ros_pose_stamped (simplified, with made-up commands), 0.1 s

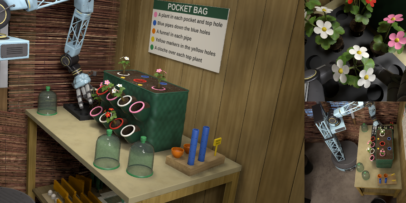R 675 -98 70, 23 -53 -82, -92 -39 0, 20, tips 0 -24 158, 30 122 159, 0 19 160, -30 123 158. Camera -953 -1412 682, 84 47 -27, 52 -85 11
pose: {position: {x: 0.6745, y: -0.0980, z: 0.0696}, orientation: {x: 0.796, y: -0.525, z: 0.251, w: 0.165}}
gripper: {position: 0.0196}
thumb: {thumb_x: 0.0000, thumb_y: -0.0236, thumb_z: 0.1577}
index: {index_x: 0.0303, index_y: 0.1221, index_z: 0.1595}
middle: {middle_x: 0.0000, middle_y: 0.0193, middle_z: 0.1596}
ring: {ring_x: -0.0303, ring_y: 0.1231, ring_z: 0.1581}

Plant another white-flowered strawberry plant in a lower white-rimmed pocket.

pose: {position: {x: 0.6742, y: -0.0974, z: 0.0700}, orientation: {x: 0.796, y: -0.525, z: 0.252, w: 0.165}}
gripper: {position: 0.0163}
thumb: {thumb_x: 0.0000, thumb_y: -0.0221, thumb_z: 0.1574}
index: {index_x: 0.0303, index_y: 0.1225, index_z: 0.1585}
middle: {middle_x: 0.0000, middle_y: 0.0164, middle_z: 0.1587}
ring: {ring_x: -0.0303, ring_y: 0.1219, ring_z: 0.1599}
